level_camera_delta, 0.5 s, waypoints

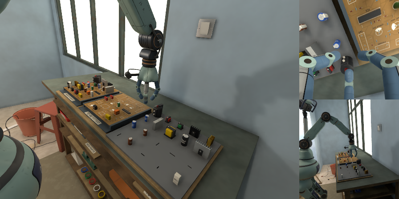R 11 273 600, 1 100 2, 9 -2 100, 38, tips 0 -27 147, 24 13 146, -24 13 146. Base. Camera 1197, 4 42 91, 100 -9 0

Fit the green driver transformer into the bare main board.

R633535443497513501501t500499500i501501500m500500500 B499500500
